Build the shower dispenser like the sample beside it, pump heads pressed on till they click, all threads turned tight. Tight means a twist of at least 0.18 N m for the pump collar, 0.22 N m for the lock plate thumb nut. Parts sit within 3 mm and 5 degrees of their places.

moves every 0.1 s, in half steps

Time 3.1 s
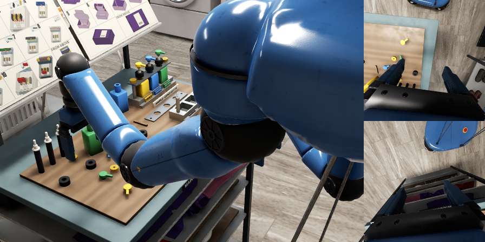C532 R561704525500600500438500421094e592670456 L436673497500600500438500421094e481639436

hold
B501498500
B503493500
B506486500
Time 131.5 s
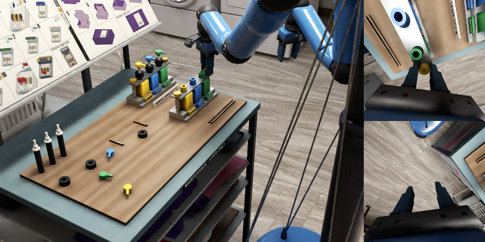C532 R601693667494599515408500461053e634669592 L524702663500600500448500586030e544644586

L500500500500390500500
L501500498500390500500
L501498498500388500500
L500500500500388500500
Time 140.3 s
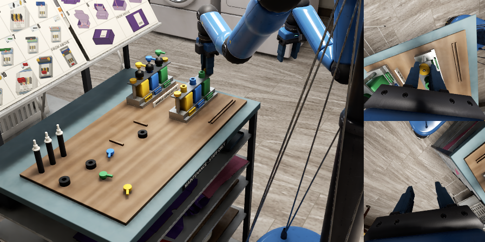C532 R601693667494599515408500461053e634669592 L524703663500600500547500412025e544644586

hold
hold
hold
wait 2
L501500498500548500500
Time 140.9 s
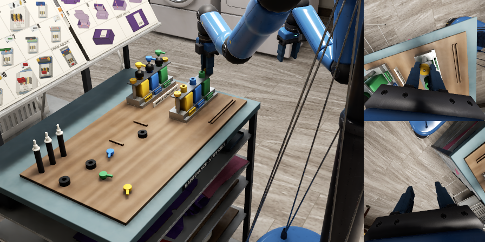C532 R601693667494599515408500461053e634669592 L524703663500600500548500412024e544645586

L501500498500596500500
L501500498500614500500
L501500498500614500500
L501500498500614500500
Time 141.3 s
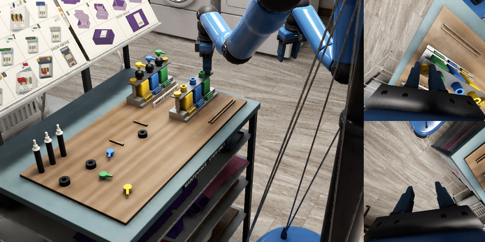C532 R601693667494599515408500461053e634669592 L524703663500600500472500404024e544645586

L500500500500614500500
L500500500500616500500
L500500500500616500500
L500500500500614500500
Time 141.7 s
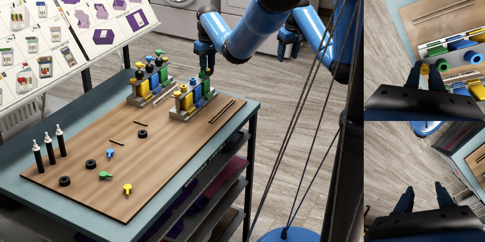C532 R601693667494599515408500461053e634669592 L524703663500600500409500459024e544645586

L500500500500614500500
L500500500500614500500
L500500500500614500500
L500500500500614500500
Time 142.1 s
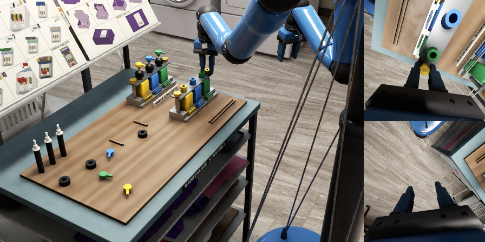C532 R601693667494599515408500461053e634669592 L524703663500600500410500543024e544645586

L500500500500614500500
L501500498500614500500
L503498499500614500500
L503500499500616500500
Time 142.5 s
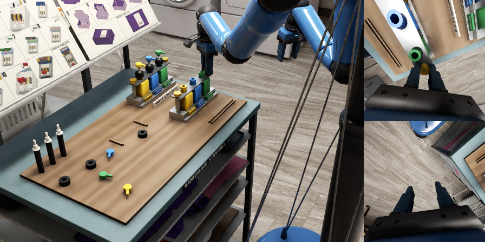C532 R601693667494599515408500461053e634669592 L524703663500600500473500596024e544645586

L503500499500610500500
L501500498500572500500
hold
hold
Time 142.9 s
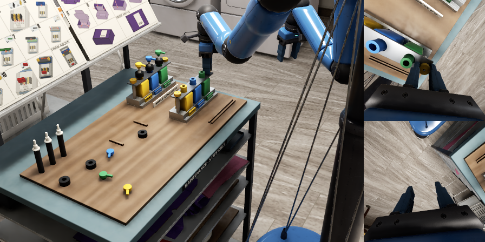C532 R601693667494599515408500461053e634669592 L524703663500600500524500597026e544644586

hold
L500498500500502500510
L500498500500502500505
hold
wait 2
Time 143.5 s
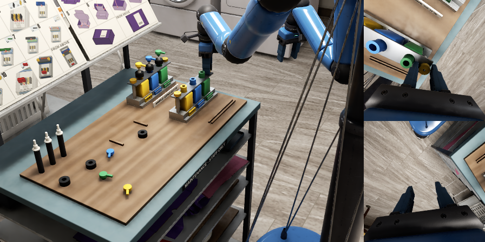C532 R601693667494599515408500461053e634669592 L524703663500600500525500597031e544644586

hold
L498480499
L497446497
L479430480501486503497
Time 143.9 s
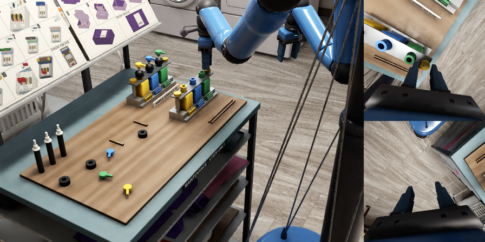C532 R601693667494599515408500461053e634669592 L523697663500600500525500597031e543644586

L448436453500462506500
L422458432500446506500
L405478420502436507500
L400490414503432509500
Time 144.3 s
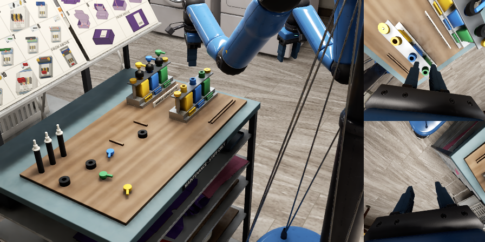C532 R601693667494599515408500461053e634669592 L505687648495600501482498598028e539650578

L402494414503432509500
L402496414506432508500
L403496417506432508500
L403494417508432509500
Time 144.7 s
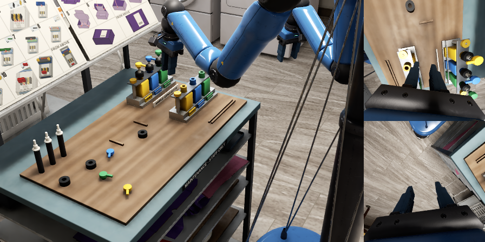C532 R601693667494599515408500461053e634669592 L484686629488599501436491576028e533655567

L401494416508434509500
L402496414509434510500
L401498416511434510500
L403498417511434510500
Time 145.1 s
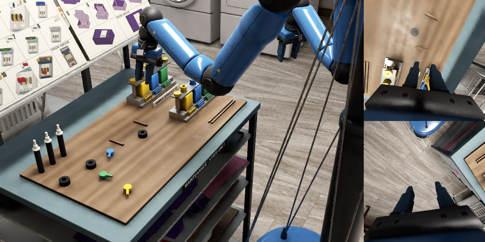C532 R601693667494599515408500461053e634669592 L462685611481598501408481534028e527657559

L404498415514434509500
L403498417516434510500
L403498417516436510500
L403498417516436508500
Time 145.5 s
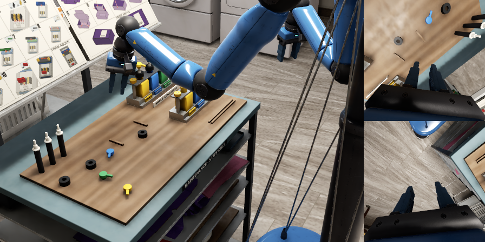C532 R601693667494599515408500461053e634669592 L441685592474596502405474483028e520657552

L403500417518436508500
L403500417520436509500
L405500418520436509500
L403500419520436509500
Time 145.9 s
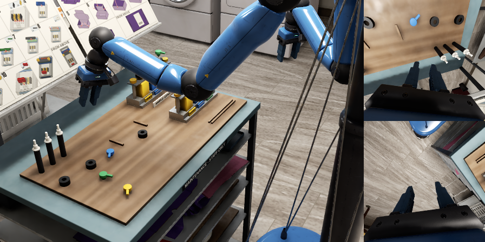C532 R601693667494599515408500461053e634669592 L419685574467595502427476437028e511653545

L403502419522436510500
L403502417525438508500
L403502417527438509500
L405506420527438509500
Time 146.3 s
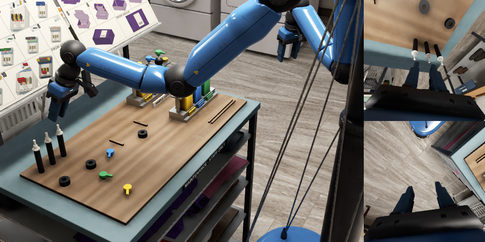C532 R601693667494599515408500461053e634669592 L398686556461592502467488407028e499646539

L406516422527440509500
L426528437521454507500
L459542465511474504500
L485538489505490504500
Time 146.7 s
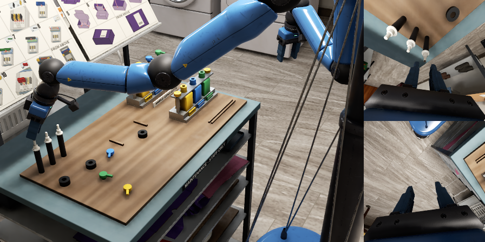C532 R601693667494599515408500461053e634669592 L385693544457590502495500400028e489637533

L497518501
hold
hold
hold
